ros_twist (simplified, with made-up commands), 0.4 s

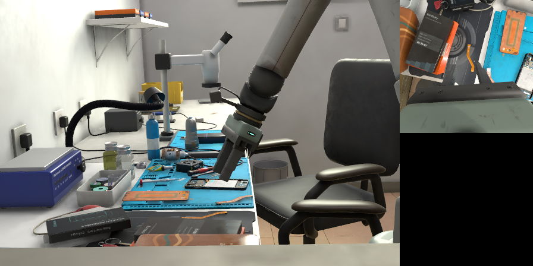R 378 -333 910, 46 8 -89, 29 -96 6, 45. Camera 344 693 1195, 8 -98 -19, -100 -7 -4

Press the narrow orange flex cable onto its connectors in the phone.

twist: {linear: {x: 0.054, y: 0.005, z: -0.085}, angular: {x: 0.18, y: -0.27, z: -0.42}}
gripper: {position: 0.045}
